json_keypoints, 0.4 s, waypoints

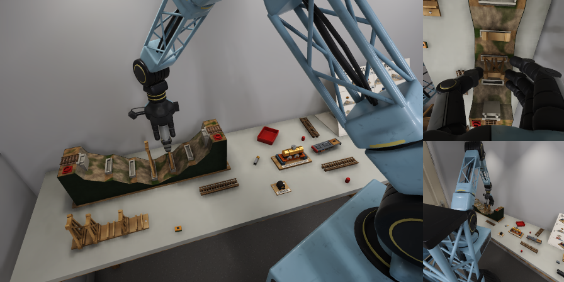R 746 169 165, -1 1 -100, 95 -32 -2, 44, tips 0 -33 177, 30 42 178, 0 34 177, -30 41 178. Camera 81 401 731, 64 -42 -65, -57 -82 -4
{"arm": {"points": [747.5, 168.0, 285.2, 715.6, 179.4, 165.7, 776.3, 158.7, 164.7], "thumb": [0.0, -33.3, 177.2], "index": [30.3, 41.5, 178.1], "middle": [0.0, 34.2, 177.3], "ring": [-30.3, 41.5, 178.1]}}

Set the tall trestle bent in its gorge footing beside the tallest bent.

{"arm": {"points": [747.5, 167.9, 285.2, 709.9, 181.3, 165.8, 782.1, 156.7, 164.6], "thumb": [0.0, -41.0, 177.2], "index": [30.3, 42.3, 178.1], "middle": [0.0, 39.9, 177.3], "ring": [-30.3, 42.3, 178.1]}}
